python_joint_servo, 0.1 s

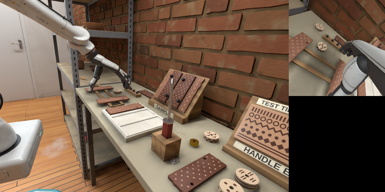R joints -30 -8 127 -40 34 33, 513 211 62, 2 -6 -100, 99 17 1, 136, tips 21 -32 165, 30 166 166, 5 165 168, -18 166 162, -39 158 138. Torso joints 392. Base. Camera 362 -615 324, 38 86 -34, 92 -39 5
arm.servo_j([-0.517, -0.141, 2.220, -0.696, 0.591, 0.580])
arm.gripper.move(0.136)
arm.move_thumb(0.021, -0.032, 0.165)
arm.move_index(0.030, 0.166, 0.166)
arm.move_middle(0.005, 0.165, 0.168)
arm.move_ring(-0.018, 0.166, 0.162)
arm.move_little(-0.039, 0.158, 0.138)
torso.move(0.392)
base.move(0.000, 0.000, 0.000)

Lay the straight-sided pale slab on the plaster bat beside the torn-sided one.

arm.servo_j([-0.642, -0.084, 2.161, -0.776, 0.653, 0.721])
arm.move_middle(0.005, 0.165, 0.167)
arm.move_ring(-0.018, 0.165, 0.163)
arm.move_little(-0.040, 0.162, 0.135)
